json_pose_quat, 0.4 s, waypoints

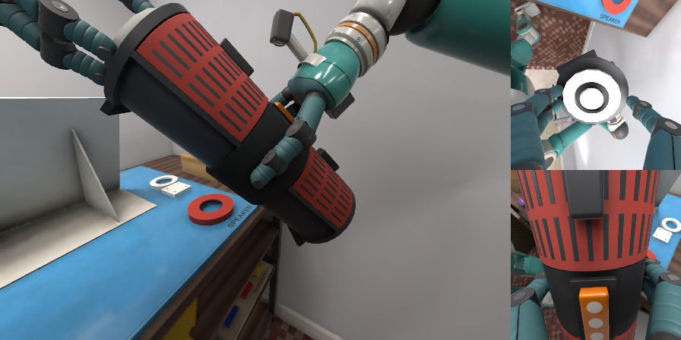R 411 -48 1007, -1 69 -72, 100 1 0, 104, tips 0 -62 146, 12 59 147, -12 60 147. L 414 60 1121, 0 -71 -70, 90 -31 32, 91, tips 0 54 146, 12 -54 146, -12 -55 146. Base. Head -9 23. Camera 200 -15 1074, 91 -15 -39, -16 -99 0
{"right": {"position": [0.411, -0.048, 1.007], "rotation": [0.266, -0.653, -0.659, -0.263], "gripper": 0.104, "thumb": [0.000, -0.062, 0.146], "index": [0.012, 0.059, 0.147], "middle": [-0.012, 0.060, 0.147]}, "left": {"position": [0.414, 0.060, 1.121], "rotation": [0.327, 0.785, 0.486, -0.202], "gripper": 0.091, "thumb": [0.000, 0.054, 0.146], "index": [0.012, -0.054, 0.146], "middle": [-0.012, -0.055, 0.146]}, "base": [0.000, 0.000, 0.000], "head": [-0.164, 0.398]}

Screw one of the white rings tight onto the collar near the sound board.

{"right": {"position": [0.412, -0.048, 1.010], "rotation": [0.266, -0.657, -0.655, -0.264], "gripper": 0.089, "thumb": [0.000, -0.026, 0.145], "index": [0.012, 0.026, 0.147], "middle": [-0.012, 0.028, 0.147]}, "left": {"position": [0.413, 0.063, 1.123], "rotation": [0.301, 0.721, 0.577, -0.236], "gripper": 0.092, "thumb": [0.000, 0.054, 0.145], "index": [0.012, -0.053, 0.146], "middle": [-0.012, -0.055, 0.147]}}
